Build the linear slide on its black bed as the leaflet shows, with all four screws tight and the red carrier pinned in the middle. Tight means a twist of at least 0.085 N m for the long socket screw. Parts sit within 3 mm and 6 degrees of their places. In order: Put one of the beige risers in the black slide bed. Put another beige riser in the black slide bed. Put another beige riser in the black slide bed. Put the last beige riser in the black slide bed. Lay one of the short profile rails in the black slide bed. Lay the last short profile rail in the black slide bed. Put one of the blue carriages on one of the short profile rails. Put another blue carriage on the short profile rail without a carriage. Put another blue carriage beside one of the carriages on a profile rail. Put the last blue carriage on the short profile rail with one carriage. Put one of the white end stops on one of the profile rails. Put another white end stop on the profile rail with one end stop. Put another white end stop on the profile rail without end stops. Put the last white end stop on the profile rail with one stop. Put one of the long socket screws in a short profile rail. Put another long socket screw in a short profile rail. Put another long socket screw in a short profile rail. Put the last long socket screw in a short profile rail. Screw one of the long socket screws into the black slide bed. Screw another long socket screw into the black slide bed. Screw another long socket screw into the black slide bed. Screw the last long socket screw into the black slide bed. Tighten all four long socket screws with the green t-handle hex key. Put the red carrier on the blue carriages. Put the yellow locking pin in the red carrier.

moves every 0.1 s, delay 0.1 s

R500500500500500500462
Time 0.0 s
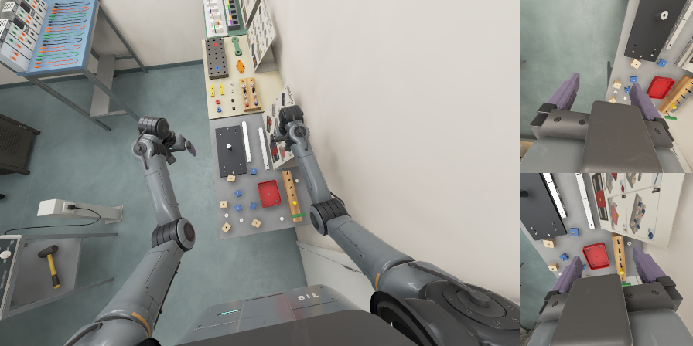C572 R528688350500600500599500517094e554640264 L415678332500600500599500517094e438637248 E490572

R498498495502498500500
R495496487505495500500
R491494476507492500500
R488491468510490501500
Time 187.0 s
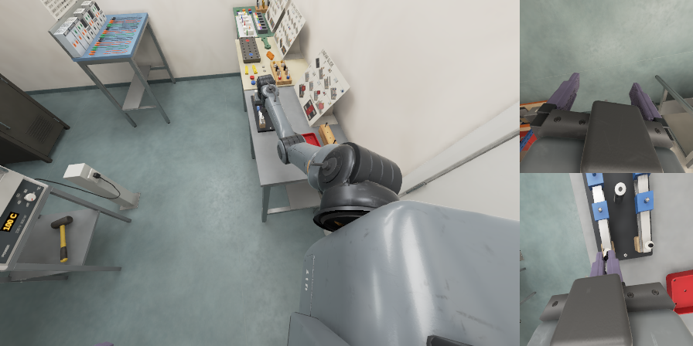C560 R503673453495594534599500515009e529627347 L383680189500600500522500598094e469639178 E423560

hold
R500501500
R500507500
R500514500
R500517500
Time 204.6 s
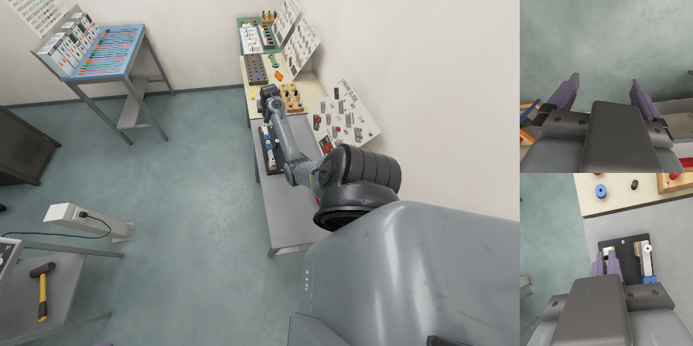C560 R503668441493589545599499516009e534640333 L383679188500600500520500598094e469638179 E423560

R500494501
R499495502
hold
R500499500
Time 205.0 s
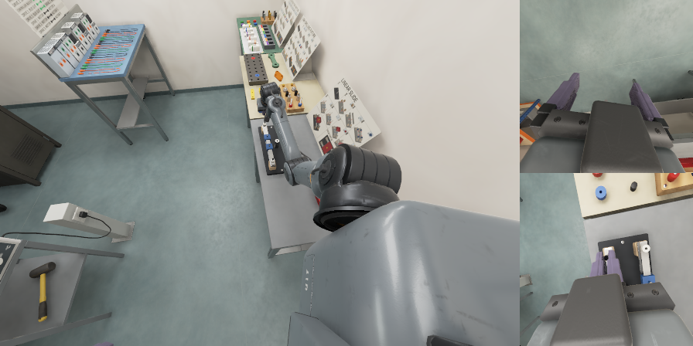C560 R503665442493589545599499516009e534640334 L383679188500600500520500598094e469638179 E423560

hold
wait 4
R500501500
R499502500
R499503500
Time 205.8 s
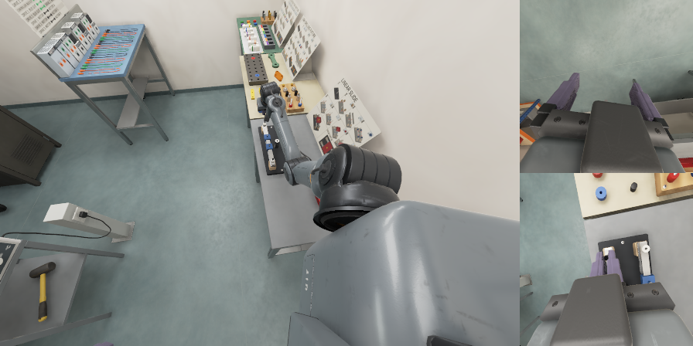C560 R503665442493589545599499516009e534640334 L383679188500600500520500598094e469638179 E423560

R500503500
hold
hold
hold
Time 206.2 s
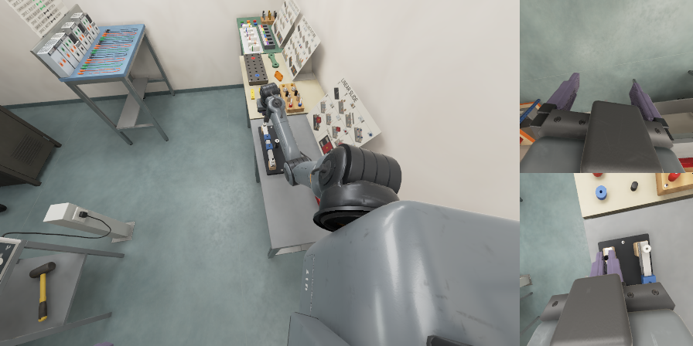C560 R503666442493589545599499516009e534640334 L383679188500600500520500598094e469638179 E423560

hold
R500501499
R500502499
R500503499
R500504500
R500504500
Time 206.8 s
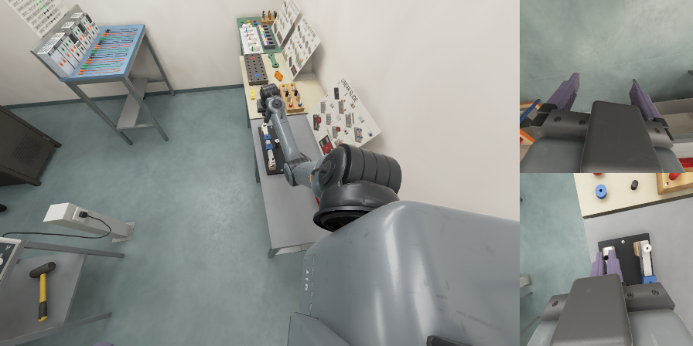C560 R503667441493589545599499516009e534640333 L383679188500600500520500598094e469638179 E423560

R500504500
R500507499
R501509498
R501511497
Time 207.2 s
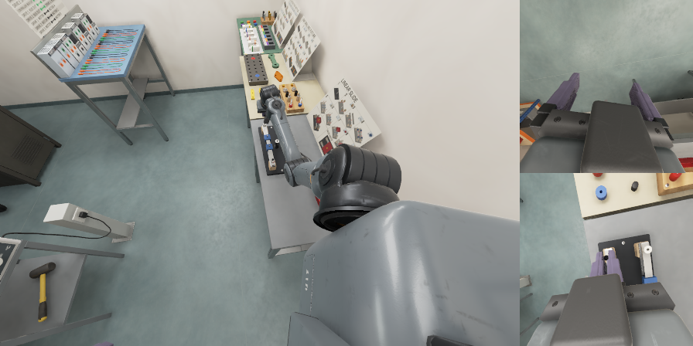C560 R503668442493588546599500516009e534641333 L382679188500600500520500598094e469638179 E423560

R501513497
R500513497
R501510497498500499500
hold
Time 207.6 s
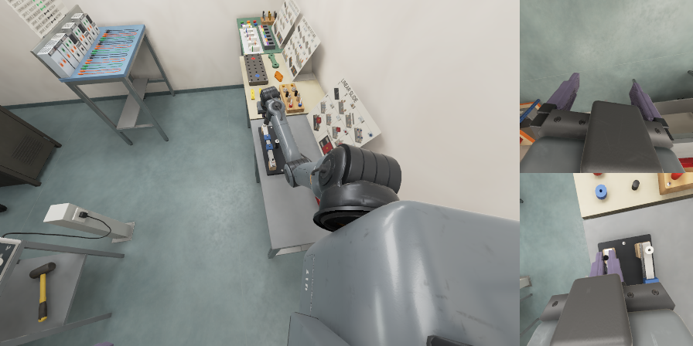C560 R503670442493588546599500516010e534641332 L382679188500600500520500598094e469638178 E423560

hold
hold
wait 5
R500505497
R500503498499500500500
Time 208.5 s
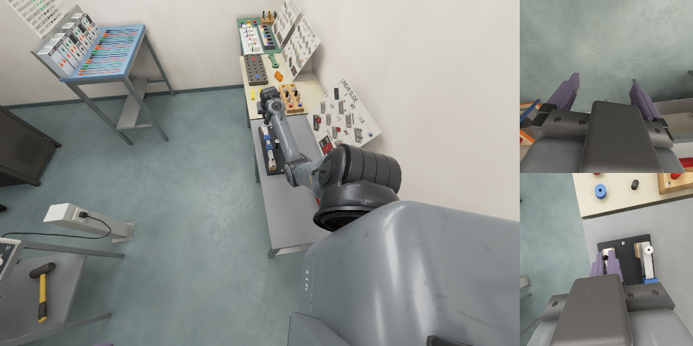C560 R503670442493589546599499516009e534641332 L382679188500600500520500598094e469638178 E423560

R500502500
R500500500500500500500
R500500499502500500500
R500500499503500500500
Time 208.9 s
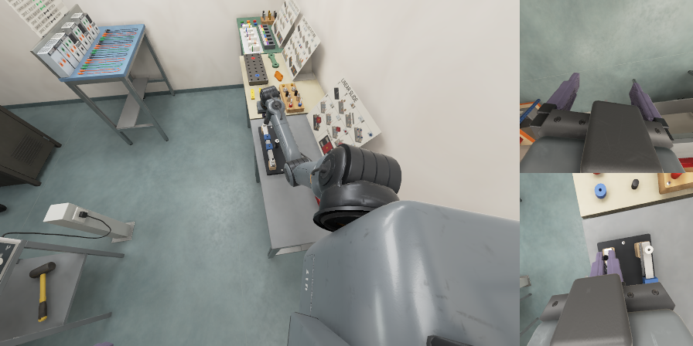C560 R503670442493588546599499516009e534640333 L383679188500600500520500598094e469638179 E423560

R501500498503500501500
R501500498503500501500
hold
R500500499502500500500
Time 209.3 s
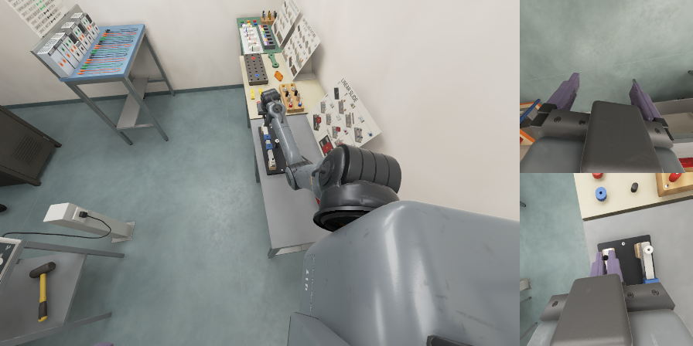C560 R503670441492586550599499516009e536642330 L383679188500600500520500598094e469638179 E423560

hold
hold
hold
hold
hold
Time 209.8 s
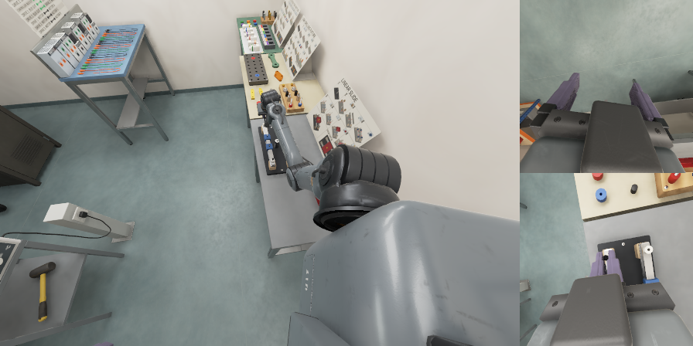C560 R503670441492585551599499516009e536643329 L383679188500600500520500598094e469638179 E423560

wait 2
R500501500
R500502500
R500504500
R500505500
R500506499
R500508498
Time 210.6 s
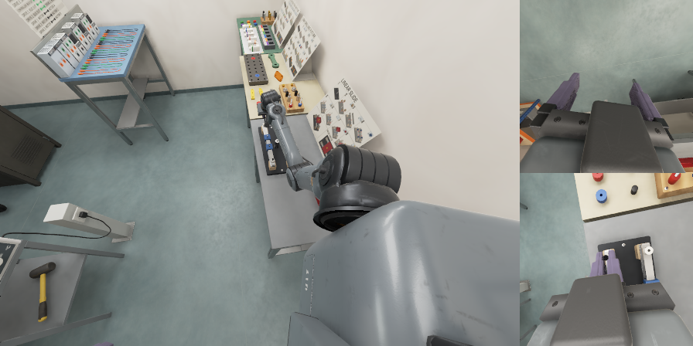C560 R503670442492585552599499516009e536643329 L382679188500600500520500598094e469638179 E423560

R500501499
hold
R500501499
hold
